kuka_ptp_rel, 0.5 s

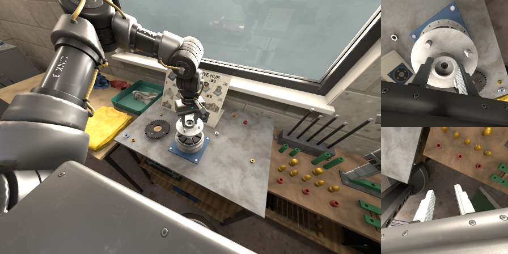R joints 135 50 -125 123 -76 23 124, 431 -360 251, 0 0 -100, 54 -84 0, 39. L joints 116 24 -117 112 -67 16 36, 489 185 182, 0 1 -100, -64 76 0, 45. Torso joints 762. Base. Head 22 49. Camera 123 30 605, 61 25 -75, 38 -92 0

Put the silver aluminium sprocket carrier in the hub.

L: PTP_REL {A1 -2.77, A2 -0.09, A3 -0.74, A4 -0.03, A5 0.90, A6 -3.01, A7 0.03}
L: GRIP(35.2)
